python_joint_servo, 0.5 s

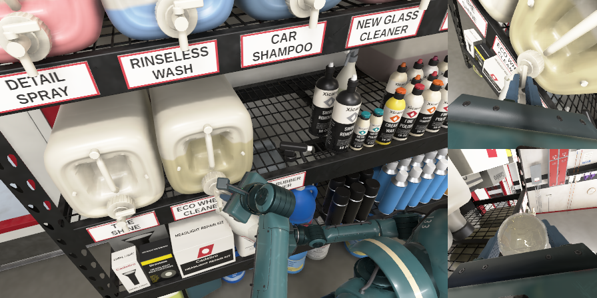R joints 41 -20 -81 60 35 18 3, 359 379 751, 20 94 26, -98 21 0, 77. L joints 68 116 -34 132 -95 72 73, 350 464 989, 74 29 -61, 58 -74 35, 14. Torso joints 168. Camera -114 564 1552, 74 -16 -65, -27 -96 -7
right.servo_j([0.711, -0.346, -1.416, 1.041, 0.604, 0.317, 0.053])
right.gripper.move(0.077)
left.servo_j([1.192, 2.028, -0.588, 2.302, -1.662, 1.263, 1.280])
left.gripper.move(0.014)
torso.move(0.168)

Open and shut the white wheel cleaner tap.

right.servo_j([0.712, -0.348, -1.416, 1.039, 0.604, 0.318, 0.053])
right.gripper.move(0.067)
left.servo_j([1.195, 2.033, -0.598, 2.300, -1.667, 1.260, 1.283])
left.gripper.move(0.010)
